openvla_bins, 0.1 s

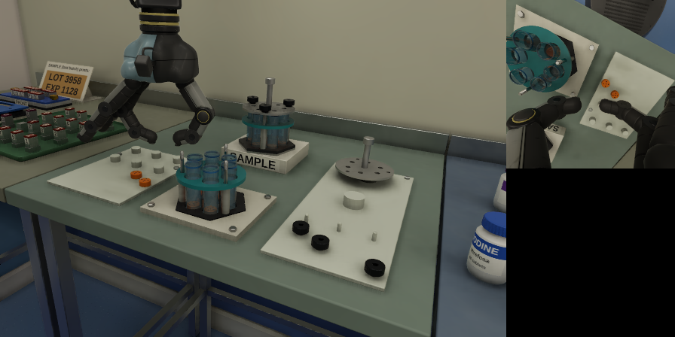R -150 -46 654, -4 93 37, -99 -8 7, 27, tips 0 -27 158, 30 124 157, 0 24 160, -30 125 157. Camera 295, 4 -93 -37

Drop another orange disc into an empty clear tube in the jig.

115 132 136 128 132 130 46 128 128 128 128 128 128 128 128 128 128 128 128
